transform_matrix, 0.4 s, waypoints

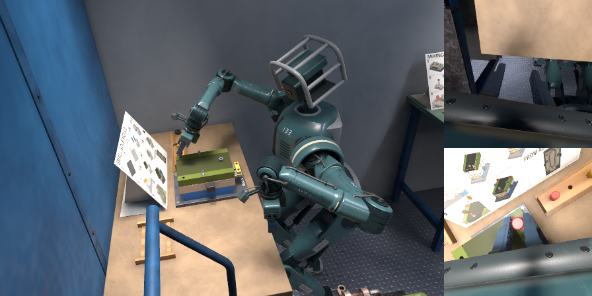R 549 -84 962, 48 -13 -87, -28 -96 -1, 18. L 255 416 984, 0 0 -100, -8 -100 0, 42. Base. Camera 405 1221 1818, -2 -83 -55, -99 8 -8
right matrix: 0.831 -0.276 0.483 0.549 -0.243 -0.961 -0.132 -0.084 0.500 -0.008 -0.866 0.962; gripper: 0.018
left matrix: 0.997 -0.080 -0.005 0.255 -0.080 -0.997 -0.004 0.416 -0.004 0.004 -1.000 0.984; gripper: 0.042
base: 0.000 0.000 0.000

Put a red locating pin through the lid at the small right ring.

right matrix: 0.831 -0.276 0.482 0.549 -0.243 -0.961 -0.132 -0.084 0.500 -0.008 -0.866 0.941; gripper: 0.000
